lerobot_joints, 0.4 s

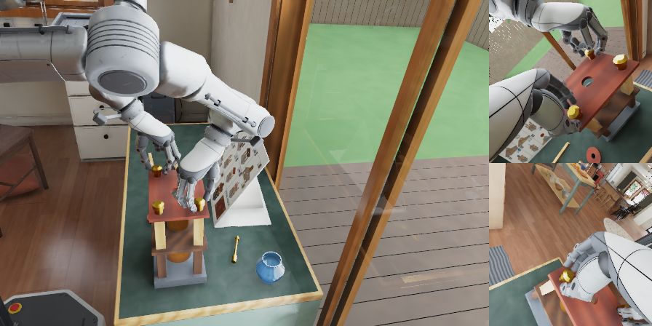R joints 97 31 -126 62 -50 90 0, 606 -180 286, 0 0 -100, -85 -52 0, 31, tips 15 27 134, 26 74 135, 7 74 135, -11 44 71. L joints 103 30 -125 127 27 -59 131, 512 -33 287, -1 0 -100, -95 31 1, 31, tips 15 -27 134, 26 -74 135, 6 -74 135, -11 -43 71. Torso joints 922. Base. Camera 518 -844 866, 23 79 -57, 97 -21 9
{"right_j1.pos": 96.5, "right_j2.pos": 31.1, "right_j3.pos": -126.5, "right_j4.pos": 62.2, "right_j5.pos": -49.8, "right_j6.pos": 89.5, "right_j7.pos": 0.2, "right_grip.pos": 30, "right_thumb_x.pos": 14.7, "right_thumb_y.pos": 27.1, "right_thumb_z.pos": 134.1, "right_index_x.pos": 26.0, "right_index_y.pos": 74.3, "right_index_z.pos": 135.5, "right_middle_x.pos": 7.0, "right_middle_y.pos": 74.4, "right_middle_z.pos": 135.3, "right_ring_x.pos": -10.6, "right_ring_y.pos": 43.6, "right_ring_z.pos": 70.9, "left_j1.pos": 103.3, "left_j2.pos": 29.6, "left_j3.pos": -125.0, "left_j4.pos": 127.1, "left_j5.pos": 27.1, "left_j6.pos": -58.8, "left_j7.pos": 131.2, "left_grip.pos": 30, "left_thumb_x.pos": 14.7, "left_thumb_y.pos": -27.1, "left_thumb_z.pos": 134.5, "left_index_x.pos": 25.7, "left_index_y.pos": -74.3, "left_index_z.pos": 135.4, "left_middle_x.pos": 6.3, "left_middle_y.pos": -73.9, "left_middle_z.pos": 135.1, "left_ring_x.pos": -10.7, "left_ring_y.pos": -43.0, "left_ring_z.pos": 71.4, "t1.pos": 922.3, "forward.pos": 0.0, "left.pos": 0.0, "turn_left.pos": 0.0}

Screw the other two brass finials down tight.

{"right_j1.pos": 97.8, "right_j2.pos": 30.4, "right_j3.pos": -126.8, "right_j4.pos": 64.1, "right_j5.pos": -53.3, "right_j6.pos": 88.8, "right_j7.pos": -4.4, "right_grip.pos": 30, "right_thumb_x.pos": 14.9, "right_thumb_y.pos": 27.4, "right_thumb_z.pos": 134.1, "right_index_x.pos": 26.0, "right_index_y.pos": 74.6, "right_index_z.pos": 135.5, "right_middle_x.pos": 7.0, "right_middle_y.pos": 75.0, "right_middle_z.pos": 135.7, "right_ring_x.pos": -10.6, "right_ring_y.pos": 43.5, "right_ring_z.pos": 70.3, "left_j1.pos": 104.1, "left_j2.pos": 27.0, "left_j3.pos": -124.0, "left_j4.pos": 127.5, "left_j5.pos": 32.7, "left_j6.pos": -64.4, "left_j7.pos": 137.0, "left_grip.pos": 29, "left_thumb_x.pos": 14.8, "left_thumb_y.pos": -27.2, "left_thumb_z.pos": 134.5, "left_index_x.pos": 25.7, "left_index_y.pos": -74.4, "left_index_z.pos": 135.4, "left_middle_x.pos": 6.3, "left_middle_y.pos": -74.0, "left_middle_z.pos": 135.1, "left_ring_x.pos": -10.7, "left_ring_y.pos": -43.0, "left_ring_z.pos": 71.5, "t1.pos": 921.4, "forward.pos": 0.0, "left.pos": 0.1, "turn_left.pos": 0.0}
